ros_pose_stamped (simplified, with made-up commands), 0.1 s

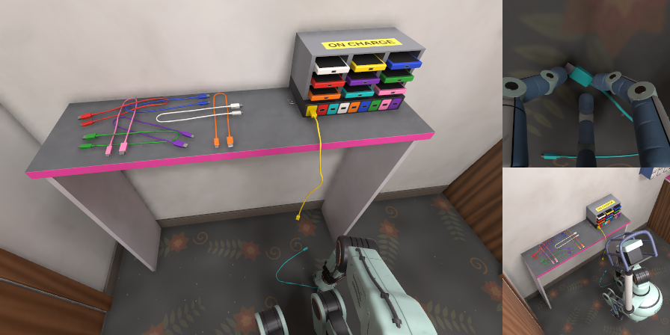R 269 -208 20, -1 1 -100, 18 98 1, 29, tips 0 -33 147, 15 8 147, -15 9 147. Base. Head -15 50. Camera 99 190 1253, 62 -17 -77, -26 -97 0
pose: {position: {x: 0.2690, y: -0.2078, z: 0.0195}, orientation: {x: -0.090, y: -0.996, z: -0.004, w: 0.005}}
gripper: {position: 0.0285}
thumb: {thumb_x: 0.0000, thumb_y: -0.0327, thumb_z: 0.1469}
index: {index_x: 0.0145, index_y: 0.0084, index_z: 0.1466}
middle: {middle_x: -0.0150, middle_y: 0.0087, middle_z: 0.1467}
base: {forward: 0.0000, left: 0.0000, turn_left: 0.000}
head: {pan: -0.263, tilt: 0.873}

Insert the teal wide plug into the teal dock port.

pose: {position: {x: 0.2686, y: -0.2071, z: 0.0200}, orientation: {x: -0.099, y: -0.995, z: -0.004, w: 0.005}}
gripper: {position: 0.0287}
thumb: {thumb_x: 0.0000, thumb_y: -0.0323, thumb_z: 0.1461}
index: {index_x: 0.0145, index_y: 0.0090, index_z: 0.1466}
middle: {middle_x: -0.0148, middle_y: 0.0090, middle_z: 0.1467}
